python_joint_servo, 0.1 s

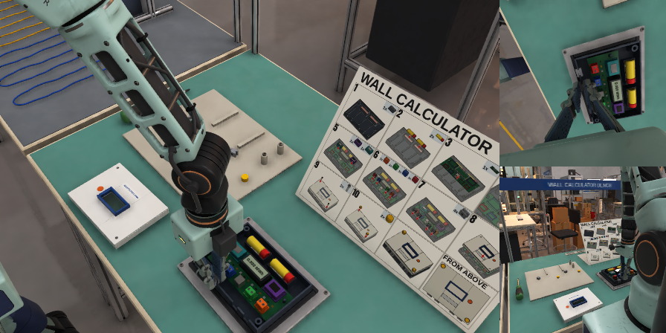R joints 14 34 -20 122 24 28 37, 370 -212 55, 0 0 -100, 100 0 0, 11. Torso joints 424. Base. Camera 140 -582 790, 44 52 -73, 76 -65 0
arm.servo_j([0.249, 0.590, -0.357, 2.135, 0.426, 0.489, 0.643])
arm.gripper.move(0.011)
torso.move(0.424)
base.move(0.000, 0.000, 0.000)

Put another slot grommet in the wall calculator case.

arm.servo_j([0.263, 0.608, -0.342, 2.135, 0.438, 0.471, 0.632])
arm.gripper.move(0.000)
